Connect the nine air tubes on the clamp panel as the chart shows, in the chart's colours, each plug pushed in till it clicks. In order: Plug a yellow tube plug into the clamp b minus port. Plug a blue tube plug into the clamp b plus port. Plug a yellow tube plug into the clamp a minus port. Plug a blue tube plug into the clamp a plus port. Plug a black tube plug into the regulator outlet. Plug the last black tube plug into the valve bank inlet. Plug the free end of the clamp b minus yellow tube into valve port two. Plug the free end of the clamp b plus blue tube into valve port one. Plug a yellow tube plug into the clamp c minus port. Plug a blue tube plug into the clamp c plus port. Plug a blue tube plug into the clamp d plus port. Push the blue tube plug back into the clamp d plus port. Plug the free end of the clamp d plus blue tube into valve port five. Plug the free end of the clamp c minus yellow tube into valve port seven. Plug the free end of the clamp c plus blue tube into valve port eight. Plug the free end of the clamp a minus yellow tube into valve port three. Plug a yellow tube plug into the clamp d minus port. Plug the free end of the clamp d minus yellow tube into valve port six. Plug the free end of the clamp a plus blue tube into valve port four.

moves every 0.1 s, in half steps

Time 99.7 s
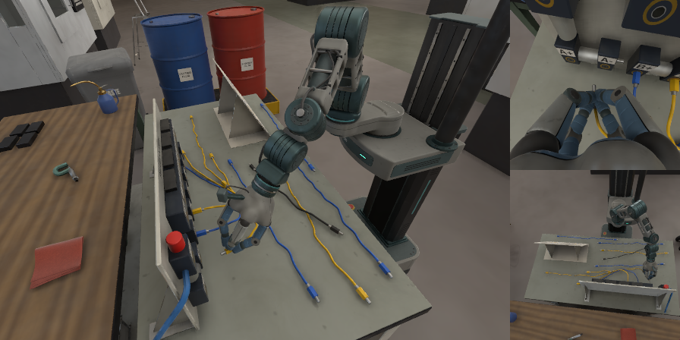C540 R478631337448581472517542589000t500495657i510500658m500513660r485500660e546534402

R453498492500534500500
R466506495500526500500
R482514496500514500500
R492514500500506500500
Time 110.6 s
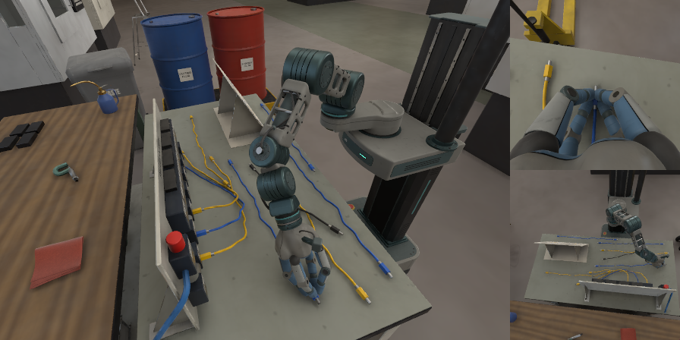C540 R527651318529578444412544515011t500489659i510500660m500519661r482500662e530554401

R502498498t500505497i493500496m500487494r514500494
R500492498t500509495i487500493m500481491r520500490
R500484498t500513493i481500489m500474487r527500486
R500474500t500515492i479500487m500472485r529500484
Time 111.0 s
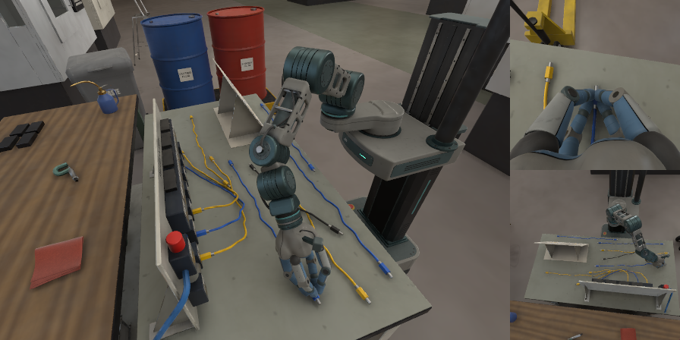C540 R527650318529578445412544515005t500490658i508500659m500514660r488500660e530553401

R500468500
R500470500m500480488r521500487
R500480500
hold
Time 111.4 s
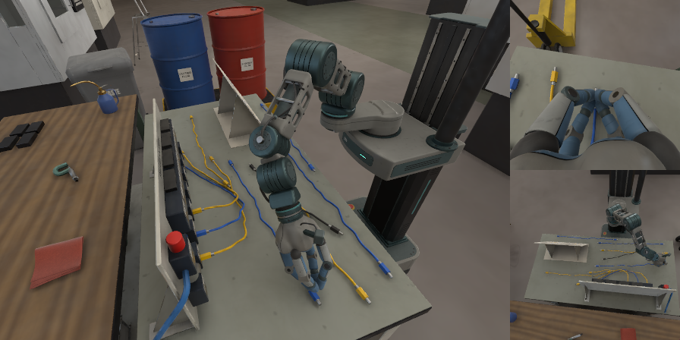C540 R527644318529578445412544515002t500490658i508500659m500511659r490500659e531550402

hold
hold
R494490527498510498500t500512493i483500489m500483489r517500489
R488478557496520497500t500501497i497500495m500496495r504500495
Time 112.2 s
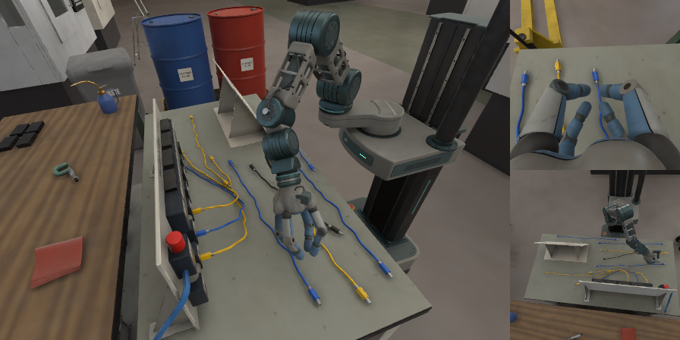C540 R523638335517575436418546532028t500476658i522500657m500523657r477500657e535538419

R493490531498512498500
R497496514
R499498506500502500500
hold
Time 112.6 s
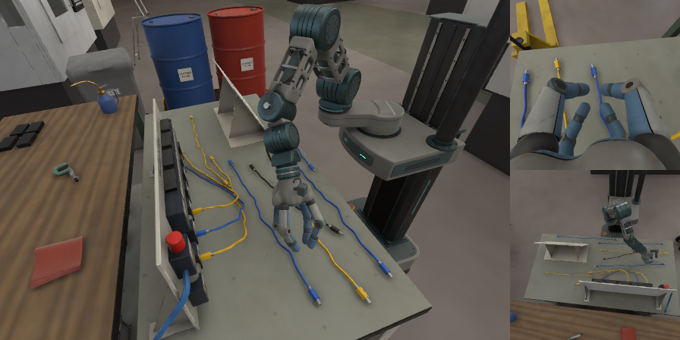C540 R522636339514574434420547537034t500474657i526500657m500527657r474500658e536536423

hold
hold
hold
R505508475502490500500
R511518447504480501500
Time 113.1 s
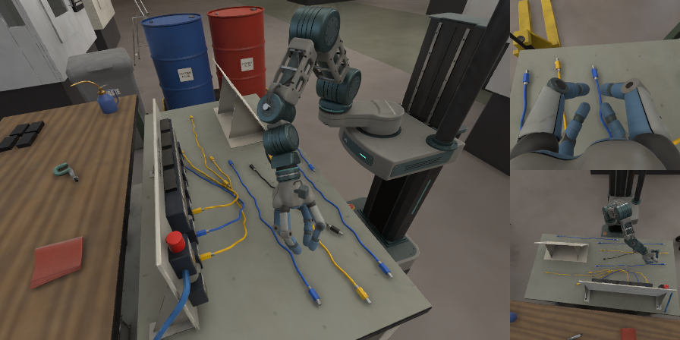C540 R523637336517575436418547533034t500474657i526500657m500527657r474500658e535536421

R514526423506474501500
R515528419505472503500
R515530428504474503500
R515532440502480502500
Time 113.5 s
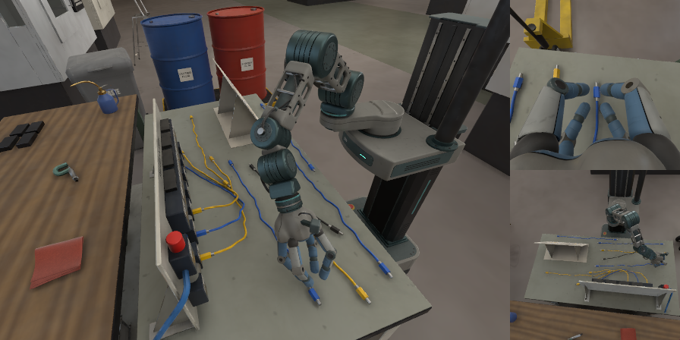C540 R526643321527578443413545519034t500474657i526500657m500527657r474500658e532546406

R508536461502488500500
R506538479e493538476
R504532493
R502522498
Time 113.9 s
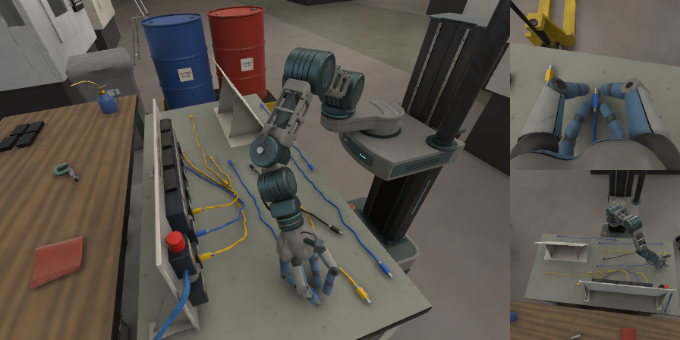C540 R527650317530578445412545516034t500474657i526500657m500527657r474500658e530554400

R500512500
hold
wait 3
Rt500504500i496500500m500496500r505500500
R500502500
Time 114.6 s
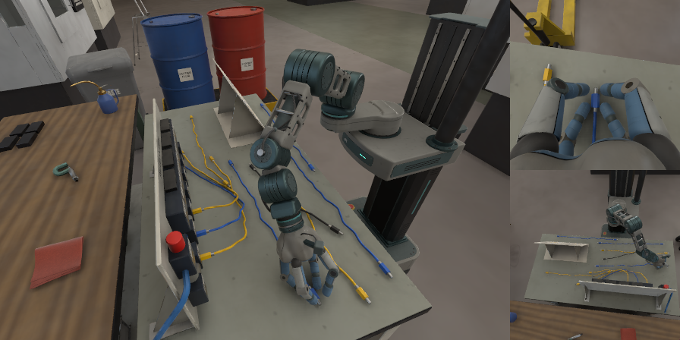C540 R527652317529578444412545516032t500474657i525500657m500526657r475500657e530554400

R500504500t500504500i496500500r505500500
R500504500t500504500i496500500m500496500r505500500
Rt500504500i496500500r505500500
R500502500t500504500i496500500m500496501r505500500
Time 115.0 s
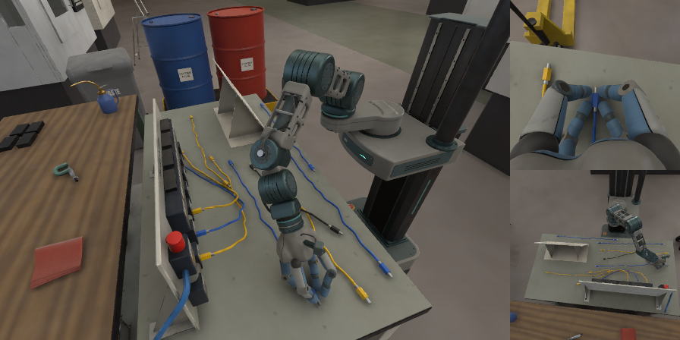C540 R527652317529578444412545516022t500480657i520500657m500522657r480500658e530555399

Rt500504500i496500500m500496500r506500499
Rt500504500i496500500m500495500r507500499
R500500498t500505500i496500500m500494499r508500498
Rt500505500i496500500m500493499r508500498
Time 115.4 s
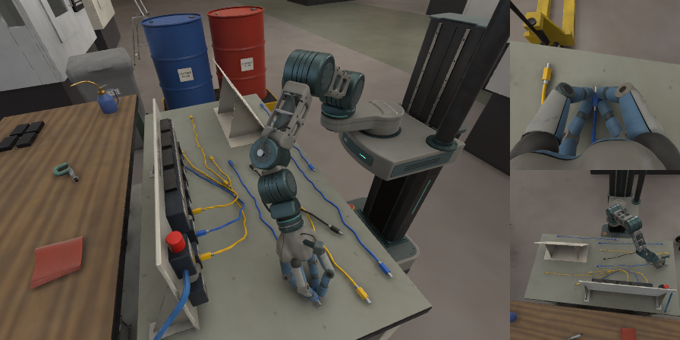C540 R527652317529578444412544516017t500484657i516500657m500520658r481500659e530555400

Rt500505500i495500500m500492499r509500498
Rt500505500i495500500m500491498r510500498
Rt500505500i495500500m500490498r511500497
R502500500t500505500i494500500m500489498r512500497
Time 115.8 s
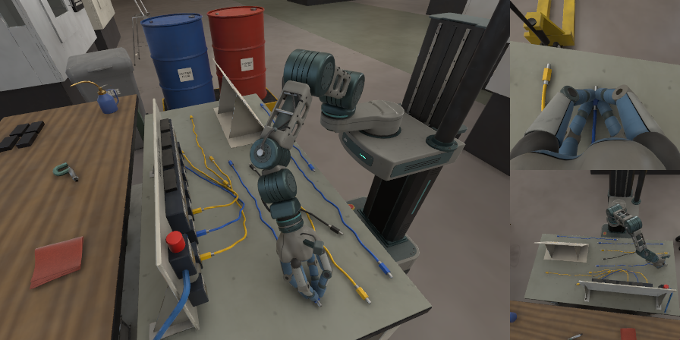C540 R527652317529578444412544516011t500490658i512500658m500520660r482500661e530554400

R502496500i493500499m500488497r512500496
R502492498m500487496
R500482498t500506497i492500496m500487494r514500494
R500476500t500510495i487500493m500484492r516500492
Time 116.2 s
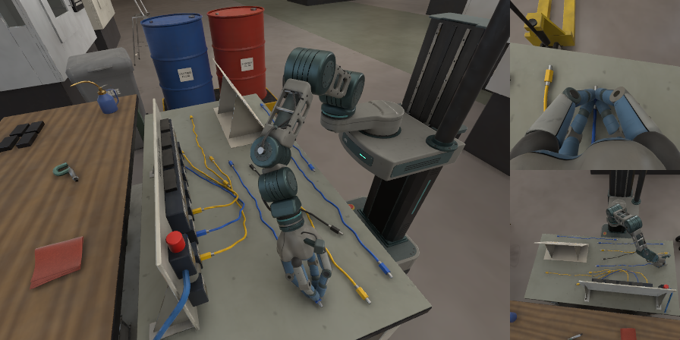C540 R527650317529578445412545516006t500490659i511500660m500516661r485500661e530553400

R500468500t500514492i481500489m500479488r522500488
R500468500t500515491i479500487m500476486r525500485
R500480500t500515492r525500486
hold
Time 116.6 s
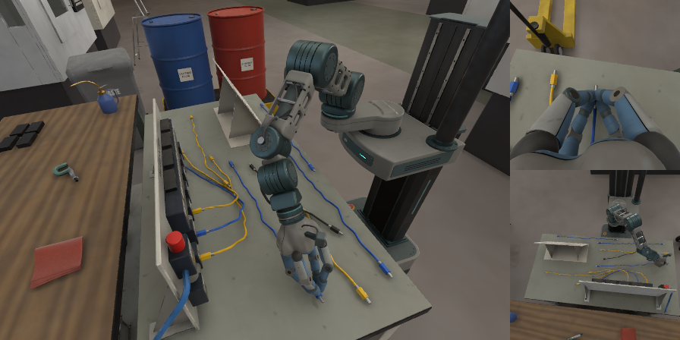C540 R527644316529578444412545516004t500492658i510500659m500515660r486500660e532550402

Rt500514492
R500498500
hold
R496494501500506500500t500520487i470500480m500467479r534500478
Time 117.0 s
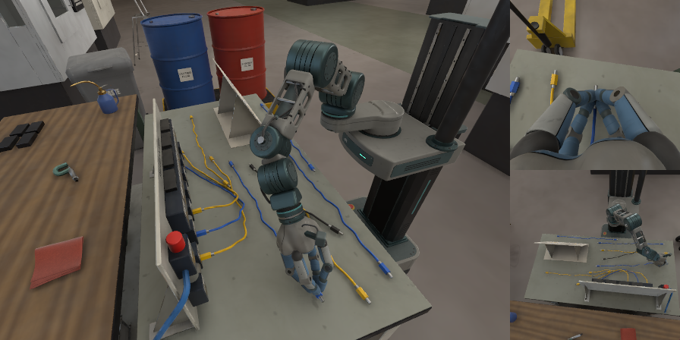C540 R527644317529578444412545516004t500492659i510500659m500515660r486500660e532550402

R489484504500516500500t500528480i460500468m500457467r544500466
R485476505500526500500i459500467m500456466r545500465
R480476506502534502500
R476480505502540502500
